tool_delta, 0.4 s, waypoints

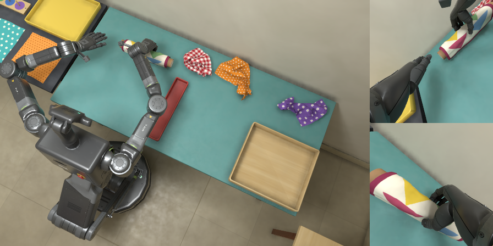R -203 1541 871, 1 100 0, 39 -1 92, 49, tips 16 10 125, 21 75 126, 4 75 126, -13 74 122, -27 70 110. L -486 1495 846, 4 100 7, -57 9 -82, 29, tips 56 -104 74, 27 -143 97, 4 -153 102, -18 -145 98, -40 -122 85. Base. Camera 1626, 1 96 28, 100 -1 0

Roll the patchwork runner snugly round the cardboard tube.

R486445488496501475485t500519498i500490498m500496499r500498500l500500500 L501500500500500500501t499500500i500500500m500500500r500501501l500500501 B500500500
